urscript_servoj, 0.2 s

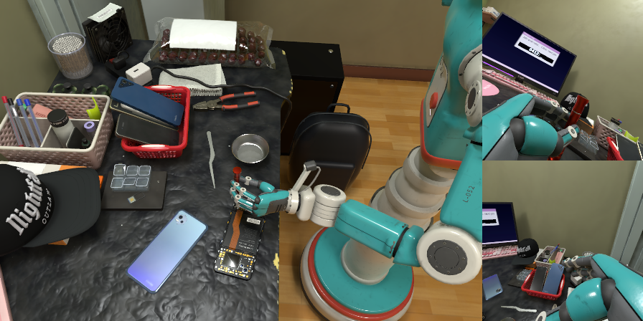R joints 84 44 -37 90 -89 71 -128, 422 -95 344, -5 79 -61, 99 10 5, 63, tips 10 -8 81, 14 69 82, 3 70 83, -8 70 80, -19 69 68. L joints 0 41 -23 100 96 45 19, 390 237 94, 93 -36 1, -35 -90 -26, 6, tips 13 -25 81, 13 -42 84, 2 -40 83, -8 -39 81, -14 -26 40. Torso joints 298. Camera 300 585 632, 15 -59 -80, -96 -27 2
servoj([1.4631, 0.7728, -0.6523, 1.5793, -1.5516, 1.2457, -2.2369]) # right
rq_move(0) # right
set_thumb([0.010, -0.008, 0.081]) # right
set_index([0.014, 0.069, 0.082]) # right
set_middle([0.003, 0.070, 0.083]) # right
set_ring([-0.008, 0.070, 0.080]) # right
set_little([-0.019, 0.069, 0.068]) # right
servoj([-0.0038, 0.7149, -0.4056, 1.7386, 1.6680, 0.7929, 0.3232]) # left
rq_move(231) # left
set_thumb([0.013, -0.025, 0.081]) # left
set_index([0.013, -0.042, 0.084]) # left
set_middle([0.002, -0.040, 0.083]) # left
set_ring([-0.008, -0.039, 0.081]) # left
set_little([-0.014, -0.026, 0.040]) # left
set_torso([0.298])

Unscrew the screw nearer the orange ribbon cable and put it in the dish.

servoj([0.0149, 0.5939, -0.3878, 1.7460, 1.7188, 0.8873, 0.1436]) # left
rq_move(255) # left
set_thumb([0.011, -0.039, 0.075]) # left
set_index([0.013, -0.032, 0.081]) # left
set_middle([0.003, -0.035, 0.081]) # left
set_ring([-0.008, -0.038, 0.080]) # left
